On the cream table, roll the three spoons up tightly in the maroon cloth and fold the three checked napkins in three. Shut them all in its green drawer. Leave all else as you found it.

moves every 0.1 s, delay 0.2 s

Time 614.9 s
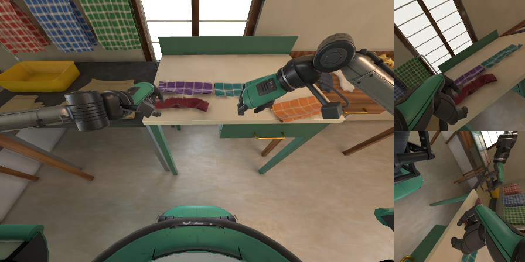C554 R540575324514592536402518492017t515524624i515569626m507543575r490541566l479539560e615550258 L465576332523592531486535407019t515477624i515429625m506457574r490460566l478461560e373528257 E500548

hold
hold
hold
hold
hold
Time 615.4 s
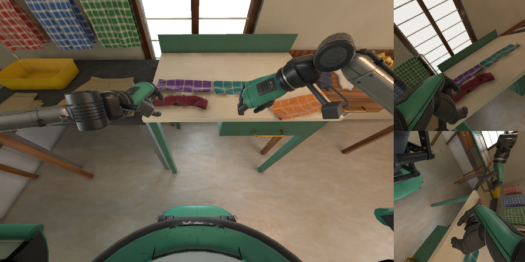C555 R540576323514593535402518492017t515524624i515569626m507543575r490541566l479539560e615550257 L465577331523592531486534407019t515477624i515429625m506457574r490460566l478461560e374528257 E500548

hold
hold
hold
R501500499
R504501499499503502500
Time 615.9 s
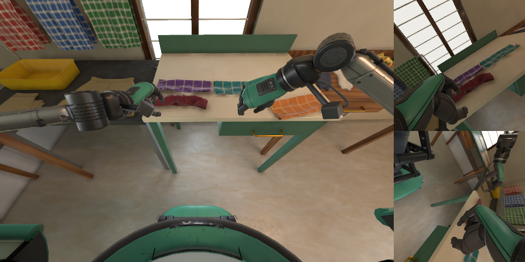C555 R540575324514593535402518492017t515524624i515569626m507543575r490541566l479539560e615550258 L465577332523592531486535407019t515477624i515429625m506457574r490460566l478461560e373528257 E500548

R508504499498507503500
R511506499498510504500
R512506498498510505500t500501500
R513507498498511506500
R513508498498512506500i500499500
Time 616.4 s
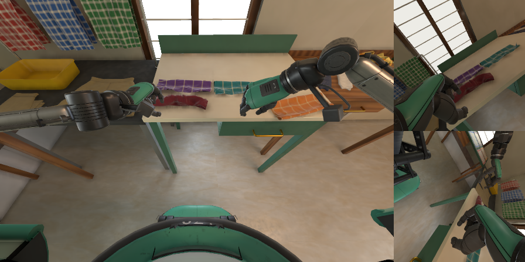C555 R542577323513594532401514500017t515524624i515569626m507543575r490541566l479539560e617549255 L465577332523592531486535407019t515477624i515429625m506457574r490460566l478461560e373528257 E500548

R514509498498513506500
R515509499499513506500
R516511498499513507500
R517512498499514508500
R517513498500515508500
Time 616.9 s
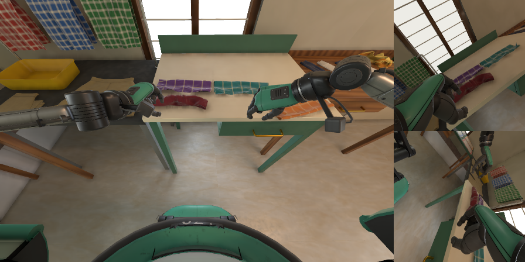C555 R549581322510596527402504521016t515525624i515568626m507543575r490541566l479539560e622541244 L465577332523592531486535407019t515477624i515429625m506457574r490460566l478461560e373528257 E500548

R517513498500515508500t500501500i500499500
R517514497500515508500
R517515498501516508500i500498500
R517516498501516508500i500499500
R517516498502516508500
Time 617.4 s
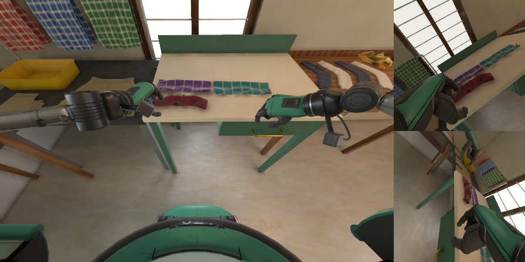C555 R557588321503597524411491545015t515526624i515568626m507543574r490541566l479539560e625525233 L465577332523592531486535407019t515477624i515429625m506457574r490460566l478461560e373528257 E500548

R518517499502517508500
R518517498503517508500
R516515499503514507500
R513512499503512506500
R512512500503511506500
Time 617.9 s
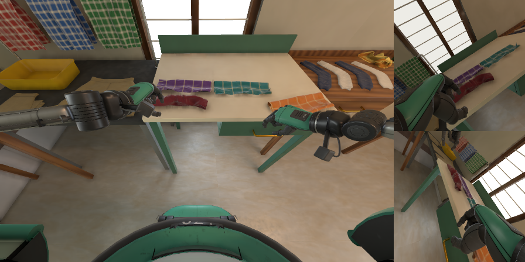C555 R566597321497596527430478568014t515526624i515567626m507543574r490541566l479539560e624515229 L465577332523592531486535407019t515477624i515429625m506457574r490460566l478461560e373528257 E500548

R510511500504510505500
R509511500503509504500
R509510501503509503500
R510511501503509503500t500501500
R510512502504510504500e498522488 Le500499500
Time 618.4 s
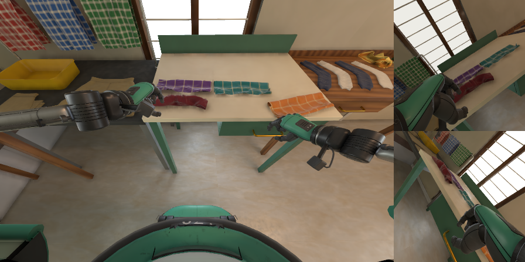C555 R571602321493594534446468578014t515526624i515567626m507543574r490541566l479539560e625524222 L465577332523592531486535407019t515477624i515429625m506457574r490460566l478461560e373528257 E500548

R511514502505511504500e497523488 Le500500500
R511515503505511505500e496524489
R511517504505512505500e498517497
R511518505505512504500e501504512
R509518506506512504500e504493526
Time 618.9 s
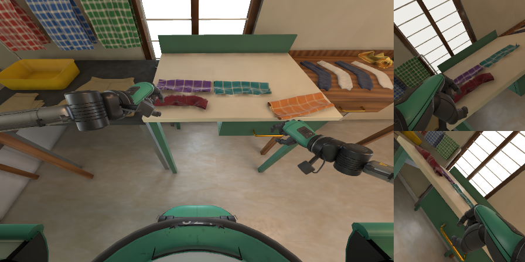C555 R577609322493590542464458583013t515527624i515567626m507543574r490541566l479539560e624535216 L465577332523592531486535407019t515477624i515429625m506457574r490460566l478461560e373528257 E500548

R508518507506512505500e504490535
R506518508506511505500e502492539
R505517509505510504500
R505518510504509503500
R505519512503508502500e494504538
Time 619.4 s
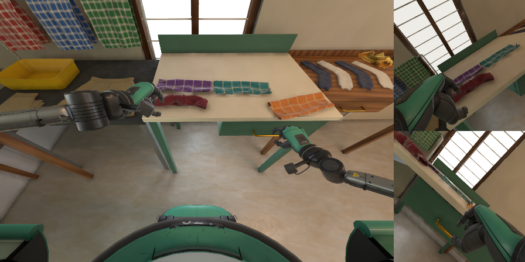C555 R582618326496585552486448584013t515527624i515567626m507543574r490541566l479539560e625534229 L465577332523592531486535407019t515477624i515429625m506457574r490460566l478461560e373528257 E500548

R504518513503507502500e493508533
R503516512503506502500e493511526
R502509508502504501500
hold
hold
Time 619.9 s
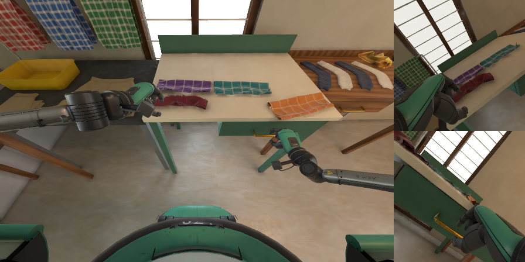C555 R585627332499582557499443582013t515527624i515567626m507543574r490541566l479539560e622536247 L465577332523592531486534407019t515477624i515429625m506457574r490460566l478461560e373528257 E500548

hold
R500500500
hold
R500501501
R500503502
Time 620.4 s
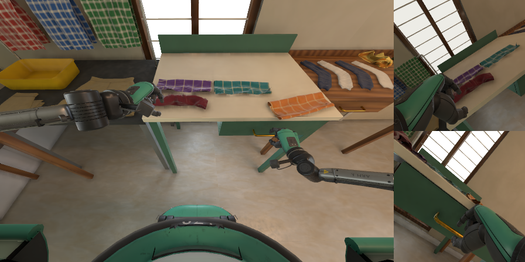C555 R585627332500582558501442582013t515527624i515567626m507543574r490541566l479539560e622536248 L465576332523592531486535407019t515477624i515429625m506457574r490460566l478461560e373528257 E500548

R500504503
R500504504e498505503
R499504504e498505503
R500505503e498505503
R500504504e498504504
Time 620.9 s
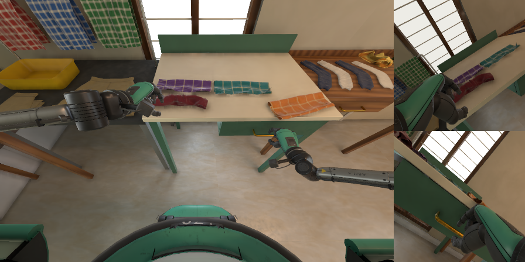C555 R585629334500582558501442582013t515527624i515567626m507543574r490541566l479539560e621537250 L465577332523592531486535407019t515477624i515429625m506457574r490460566l478461560e373528257 E500548

R500505504e498504504
R500504504e498504504
R500505503e498504504
R500504504500500499500e498504503
R500504504e498504503
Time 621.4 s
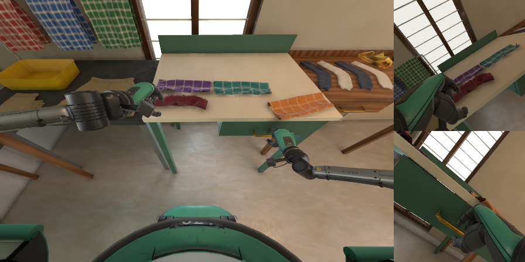C555 R585632336500582558501442582013t515527624i515567626m507543574r490541566l479539560e620540252 L465577332523592531486535407019t515477624i515429625m506457574r490460566l478461560e373528257 E500548

R500504503e498505502
R500504503e499504501
hold
hold
hold
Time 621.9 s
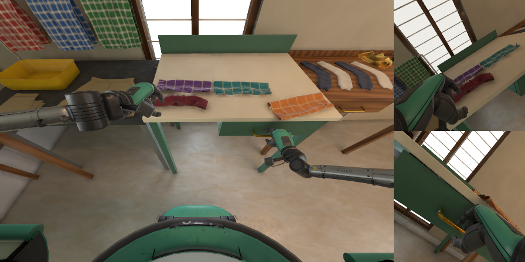C555 R585634338501582558500442582013t515527624i515567626m507543574r490541566l479539560e619542253 L465577332523592531486535407019t515477624i515429625m506457574r490460566l478461560e373528257 E500548

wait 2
Rt500505500i500494500
hold
Ri500494500
Rt500504500i501494500
Rt500504500i501494500
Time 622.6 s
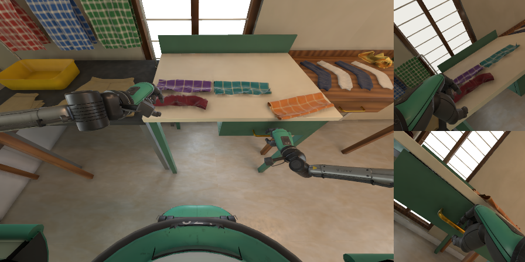C555 R585634338501582557500443582010t515529624i515564626m507543575r490541566l479539560e619542253 L465577332523592531486535407019t515477624i515429625m506457574r490460566l478461560e373528257 E500548

Rt500504500i501493500
Rt500504500i501494500
Rt499504500i500495499
Rt499505500i500498499
Rt500505500
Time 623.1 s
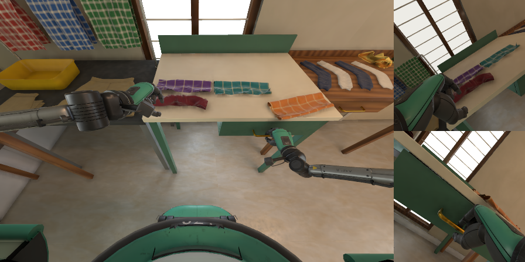C555 R585634338501582558500442582000t516536624i516555627m507543575r490541566l479539560e619542253 L465577332523592531486535407019t515477624i515429625m506457574r490460566l478461560e373528257 E500548

Rt500505500
Rt501508497i502489496m500500499r500500499l500500499
Rt503521490i505474489m500500497r500500497l500500498
Rt505533480i508462478l501500497
Rt506536477i509460473m500500497r500500497
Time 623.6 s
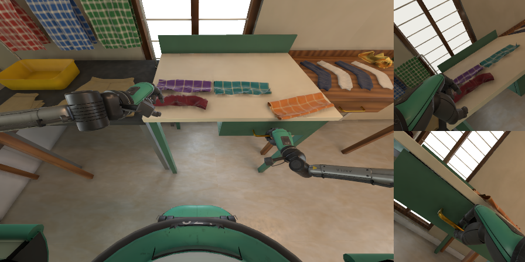C555 R585634338501582557500443582000t515542624i516554626m507543574r490541566l479539559e619542253 L465577332523592531486535407019t515477624i515429625m506457574r490460566l478461560e373528257 E500548

Rt506536477i509460473m500500497r500500497l501501497
Rm500500497
Rm500500497r500500497l500500498
Rm500500497r500500497l500500498
R499499497m500500497l500500498
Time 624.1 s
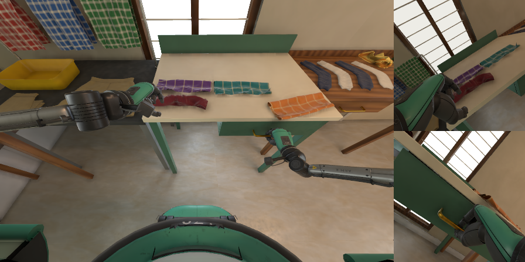C555 R585634338501582557500443582000t515544623i517551625m507543569r490540561l479540555e619542253 L465577332523592531486535407019t515477624i515429625m506457574r490460566l478461560e373528257 E500548

R499499493m500500497r500501497l500501498
R500499489m500500497l500501498
R499499485t506535478m500501498r499501498e504501488
R499498482m500501498r499501499l500501499e505500485
R499498480m500501499e505499485
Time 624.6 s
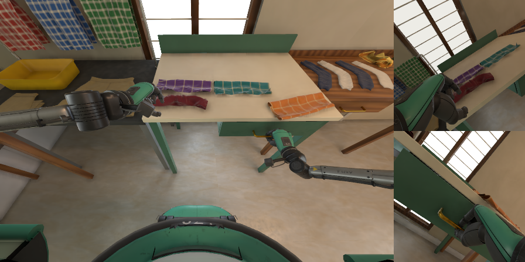C555 R585634336501582558500442582000t515545622i517552625m507543564r491541557l479540552e619542252 L465577331523592531486534407019t515477624i515429625m506457574r490460566l478461560e373528257 E500548

R499498479500500500500r500501499l500501499e504499487
R499499479r500501499e504499486
R499498478
R499498477
R499498476
